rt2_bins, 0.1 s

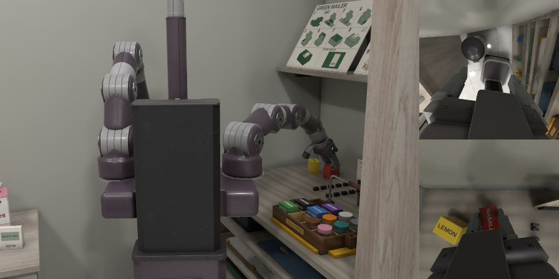R 602 -627 61, 30 -48 -82, -85 -53 0, 39. L 431 162 133, 0 0 -100, 0 -100 0, 94. Base. Camera -1270 -67 605, 97 -2 -22, -2 -100 -1

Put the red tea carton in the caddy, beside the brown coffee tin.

0 128 128 136 128 128 128 156 128 128 128 128 128 128 0 128 128 128
